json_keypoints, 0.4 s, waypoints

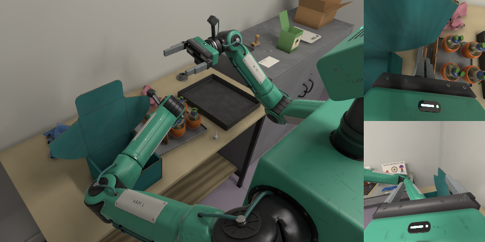R 578 -43 471, 14 99 -9, 99 -13 8, 110. L 693 -26 143, 61 -6 -79, -10 -99 0, 3. Base. Camera 31 467 906, 52 -52 -68, -68 -74 4
{"right": {"points": [561.0, -161.4, 482.7, 513.4, -34.5, 466.5, 641.9, -51.7, 476.4]}, "left": {"points": [620.1, -18.3, 237.8, 692.1, -37.4, 143.0, 694.5, -14.6, 143.0]}, "base": [0.0, 0.0, 0.000]}

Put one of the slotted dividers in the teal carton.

{"right": {"points": [560.9, -161.3, 482.9, 513.3, -34.4, 466.5, 641.8, -51.6, 476.6]}, "left": {"points": [554.1, -11.0, 252.6, 625.9, -30.1, 157.6, 628.3, -7.0, 157.6]}, "base": [-0.1, 0.2, 0.000]}
